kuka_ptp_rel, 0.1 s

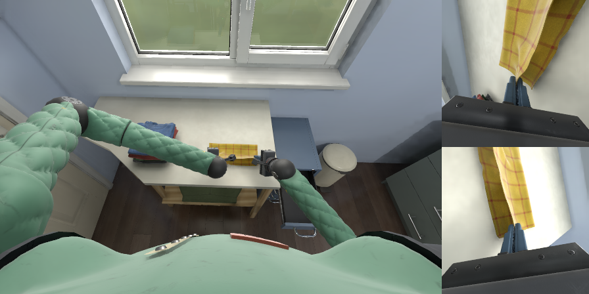R joints -11 30 -23 118 -164 48 119, 581 -176 822, 64 32 -70, 74 -3 67, 2. L joints 64 27 -119 112 10 -87 22, 597 49 820, 67 15 -73, -74 3 -67, 2. Torso joints 892. Base. Head 0 57. Camera 130 -2 1638, 53 0 -85, 0 -100 0

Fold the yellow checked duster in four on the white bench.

R: PTP_REL {A1 -1.77, A2 -2.48, A3 2.14, A4 -0.20, A5 -0.11, A6 -0.80, A7 -3.43}
R: GRIP(0.0)
L: PTP_REL {A1 -0.66, A2 -0.36, A3 -0.55, A4 -0.33, A5 -1.94, A6 -0.79, A7 0.96}
L: GRIP(0.1)
SET_torso({t1 0.9})
